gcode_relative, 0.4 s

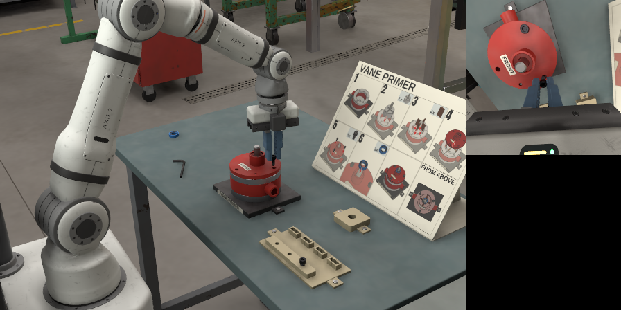R 554 82 972, -1 -1 -100, 98 -21 -1, 11. Camera -119 -1048 1632, 40 80 -45, 88 -47 -4

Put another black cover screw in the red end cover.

G91 G1 X1.1 Y-2.3 Z-9.8 A0.0 B0.0 C0.0 S0.0
